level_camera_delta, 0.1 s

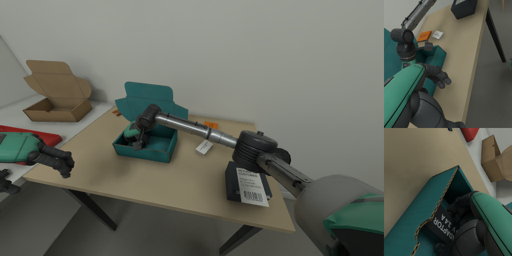R -210 432 420, 8 94 33, -99 4 14, 45, tips 14 15 124, 21 76 125, 4 76 125, -12 76 121, -28 72 109. L -317 287 151, 0 100 1, -85 0 -53, 69, tips 15 -5 124, 24 -89 125, 7 -89 125, -10 -40 66, -22 -39 60. Base. Head -21 29. Camera 454, 4 62 78, 100 -6 0

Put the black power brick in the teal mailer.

R500500500500500500509t500495500i500506500m500508500r500506500l501509500 L500500500500500500499t500500500i500500500m500500501r500500500l500500500 E500500
